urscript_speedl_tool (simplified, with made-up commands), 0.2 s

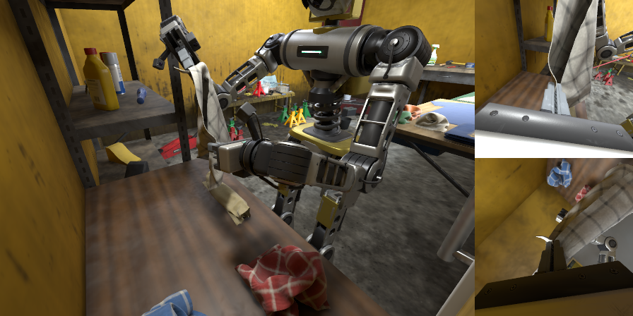R -111 55 562, 34 41 -85, 35 78 52, 3. L -56 215 468, -65 19 73, 76 12 64, 2. Base. Camera 1269, -1 46 89, 100 2 0

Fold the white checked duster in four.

right: speedl(in_tool([0.016, 0.017, -0.009, 0.15, 0.09, 0.34]), a=5)
right: rq_move(255)
left: speedl(in_tool([0.033, -0.023, -0.038, 0.45, -0.23, 0.26]), a=5)
left: rq_move(248)
set_base([0.000, 0.000, 0.00])
